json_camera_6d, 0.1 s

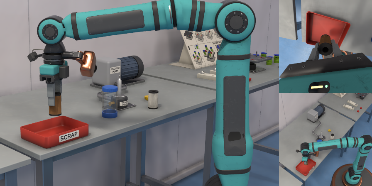R -270 23 1484, -2 97 26, 25 -24 94, 38. Camera 530, 2 -97 -25
{"arm": {"position": [-0.270, 0.023, 1.484], "rotation": [-0.968, -0.083, 0.238, 0.252, -0.243, 0.937], "gripper": 0.038}}

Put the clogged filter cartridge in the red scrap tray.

{"arm": {"position": [-0.272, 0.072, 1.496], "rotation": [-0.970, -0.086, 0.228, 0.243, -0.239, 0.940], "gripper": 0.031}}
